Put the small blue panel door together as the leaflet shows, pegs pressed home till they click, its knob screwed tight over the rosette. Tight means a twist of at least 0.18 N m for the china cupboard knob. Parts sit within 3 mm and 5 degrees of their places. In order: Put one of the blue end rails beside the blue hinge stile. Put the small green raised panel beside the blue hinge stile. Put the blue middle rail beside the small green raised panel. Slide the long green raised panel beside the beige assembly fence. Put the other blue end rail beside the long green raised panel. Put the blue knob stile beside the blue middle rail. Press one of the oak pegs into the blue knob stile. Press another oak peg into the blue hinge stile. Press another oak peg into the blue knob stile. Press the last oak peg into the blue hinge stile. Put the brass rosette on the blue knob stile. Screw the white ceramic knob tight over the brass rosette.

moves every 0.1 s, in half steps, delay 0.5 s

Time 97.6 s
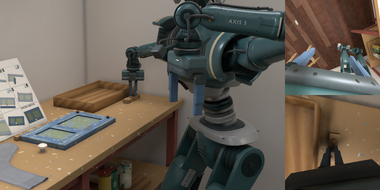C515 R489640769501600499600499494012e549563732 L526571493500600500460500592110e600526486

R496440494
R487430463e516476498
R474436428e517482496
R463462400e507488498
R458488387e492492503
R456502380500500500500e483500506
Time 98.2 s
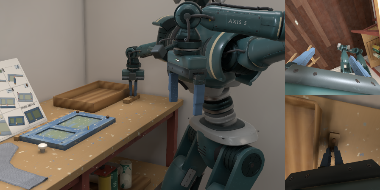C515 R489637769501600499600499494012e550562732 L526571493500600500460500592110e600526486

R455502378e470498510
R455500378e461500513
R455500378e447508514
R454502379e432508515
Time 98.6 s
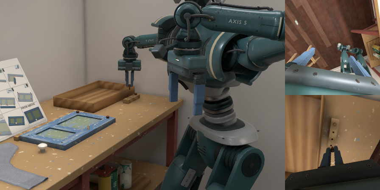C515 R483625755501600500600499494012e553557731 L526571493500600500460500592110e600526486

R456502380e418502513
R456500380e405502508
R454500379e390500502
R454500379
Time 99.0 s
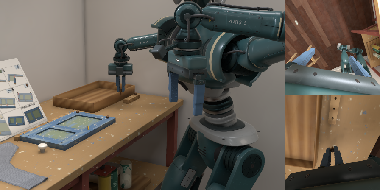C515 R474625729501600501600499494012e547557733 L526571493500600500460500592110e600527486

R457502378
R457500378
R456500380
R456500380
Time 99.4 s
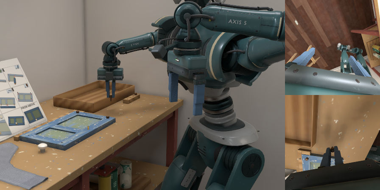C515 R464625703501600501600499494012e529558736 L526571493500600500460500592110e600526486

R454500379
R454500379e386480411
R457500378e394482401
R456498380499502502500e410486395
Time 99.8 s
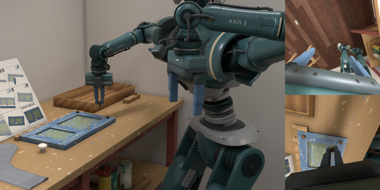C515 R454625677501600501600499494012e501555732 L526571493500600500460500592110e600526486

R456502380
R456506380
R459512384
R464524405
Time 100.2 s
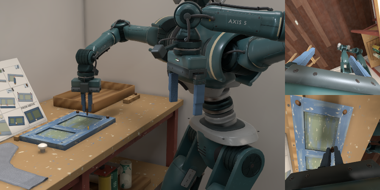C515 R444625651501600501600499493012e473551716 L526571493500600500460500592110e600526486

R474530430
R483526455
R489518474
R495510490
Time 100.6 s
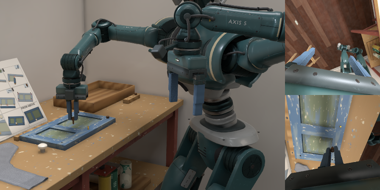C515 R434626625501600501600499492012e455549692 L526571493500600500460500592110e600527487

R499502497
hold
hold
hold
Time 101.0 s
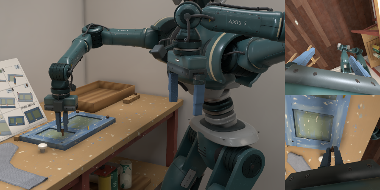C515 R428631608500600501600500492012e449553675 L526571493500600500460500592110e600527487

R502510501
R502518501500498500500
R502520501
R500518500
R501514498
R500510500
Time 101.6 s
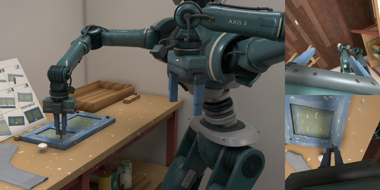C515 R427632607500600501600500493012e449554674 L526571493500600500460500592110e600527487

hold
hold
hold
R500510500
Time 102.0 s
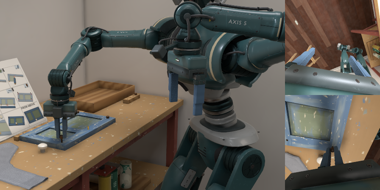C515 R428636607500600501600500493012e449555673 L526571493500600500460500592110e600527487

R500516500
R500522500
R500522500
R499522502
R499522502
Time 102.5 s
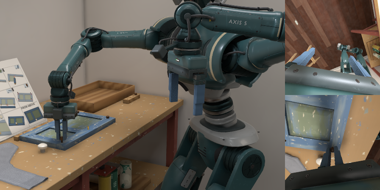C515 R428637607500600501600500494012e449556673 L526571493500600500460500592110e600527487

hold
hold
R500508500
R500500500
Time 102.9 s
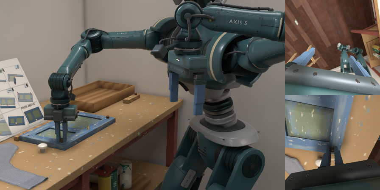C515 R428639607500600501600500493012e449557673 L526571493499600500460500592110e600527487

hold
hold
hold
hold
R500500500500500500514
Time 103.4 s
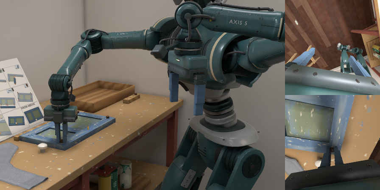C515 R428640607500600501600500494012e449557673 L526571493499600500460500592110e600527487

hold
hold
hold
hold
hold
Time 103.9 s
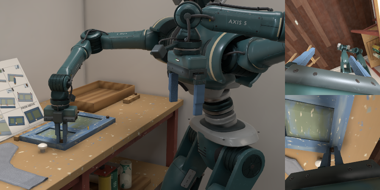C515 R428640607500600501600500494012e449557673 L526571493500600500460500592110e600527487

R500468500
R502438507e501464513
R513428539
R526438577
R539464605
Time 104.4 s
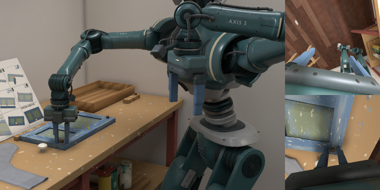C515 R428640607500600501600500494026e449557673 L526571493500600500460500592110e600527487

R544488620
R546500625501500498500
R547500628
R547502628
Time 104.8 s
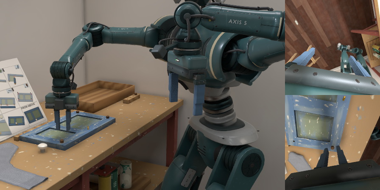C515 R430628613500600501600500493026e450551678 L526571493500600500460500592110e600526486

R547502628
R546502625
R546500625
R546500625e639524562
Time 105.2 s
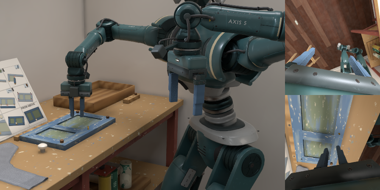C515 R439625638500600500600500493026e461549703 L526571493500600500460500592110e600526486

R546502625e641528546
R546502625
R548500626
R548500626
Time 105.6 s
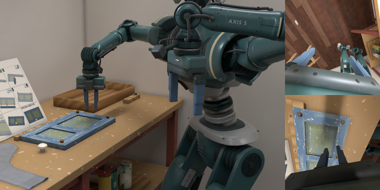C515 R450625665500600500600500493026e484552725 L526571493500600500460500592110e600526486

R546500625e612504494
R545500627e593504487
R544500624e577500485
R546502625e564496484
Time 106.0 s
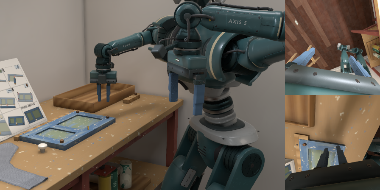C515 R460625692500600500600500493026e516558735 L526571493500600500460500592110e600526486

R546500625e551496485
R546500625e532496489
R545500622e520498493
R545504622e508502497
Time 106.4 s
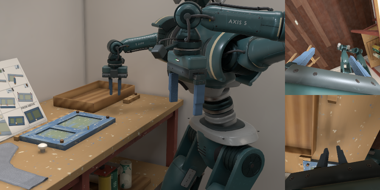C515 R470624719501600500600499493026e541558734 L526571493500600500460500592110e600526486

R544508620e497504501
R538514602e487504506
R527520579e485508505
R517518551e485506505
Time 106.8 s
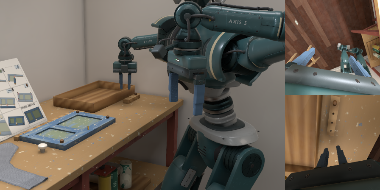C515 R481625746501600500600499493026e552558731 L526571493500600500460500592110e600526486

R508512529e490506503
R501504513
R500502504
hold
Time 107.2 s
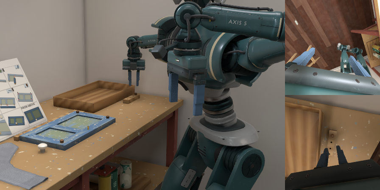C515 R490627770501600499600499493026e553558731 L526571493499600500460500592110e600527486

hold
R498514499500502500500
R498528499
R498536499
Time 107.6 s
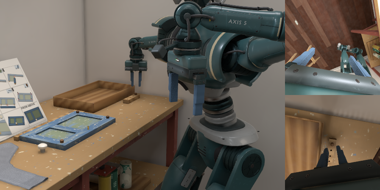C515 R492629776501600500600499493026e551560732 L526571493500600500460500592110e600527486

R498536499
R500530500
R500522500
R501514498
R500508500
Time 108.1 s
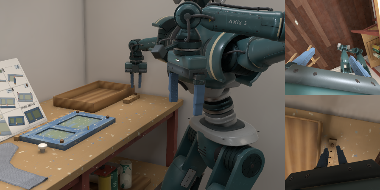C515 R492632775501600500600499493026e550561732 L526571493500600500460500592110e600527486

R500504500
hold
hold
R500500500498500499474
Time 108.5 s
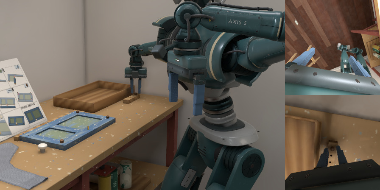C515 R492639775501600500600499493026e549563732 L526571493500600500460500592110e600527486

hold
R500500500500500500500
hold
hold
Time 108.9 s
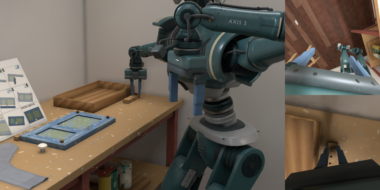C515 R492640775501600500600499493026e549563732 L526571493500600500460500592110e600527486

hold
R500472500e507494498
R496442494e514482497
R482430469e513472499
